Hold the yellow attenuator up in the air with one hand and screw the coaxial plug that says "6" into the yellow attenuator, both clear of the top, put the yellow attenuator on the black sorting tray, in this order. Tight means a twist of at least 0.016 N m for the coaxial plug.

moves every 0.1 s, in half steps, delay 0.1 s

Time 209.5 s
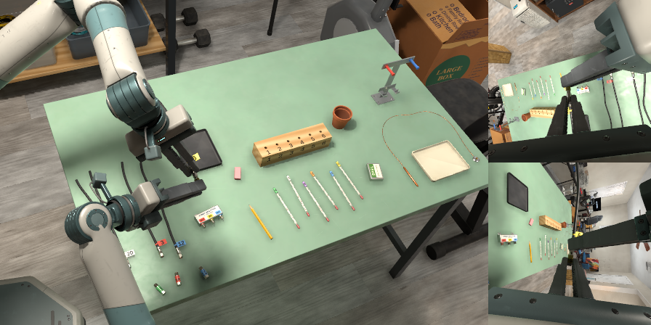C552 R500739414575532557540408499012e479761309 L494736422546588510418547468009e427680492

L496498498502502496540
L496498498501502498540
L496498498500500500540
L497498501500500500522
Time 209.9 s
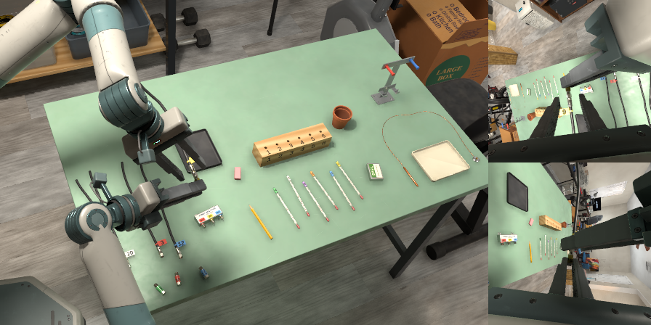C552 R500739414575532557540408499012e479761309 L494736422548587511419549469053e427680492

hold
L497498501499500502500
L497498503487498514500
L496496505472494534500
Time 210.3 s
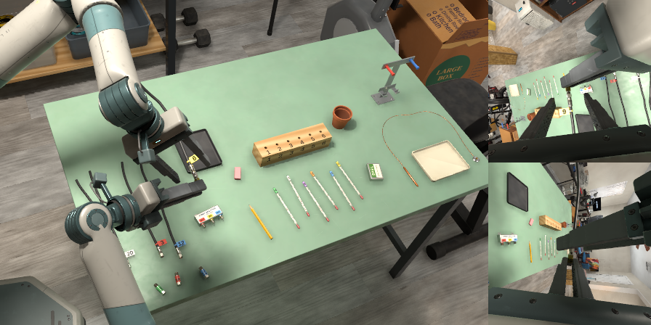C552 R500739414575532557540408499012e479761309 L494736422547588510418547468066e427680493

L497494507449486561500
L497494507431480583500
L498494504418474597500
L500496500411468603500
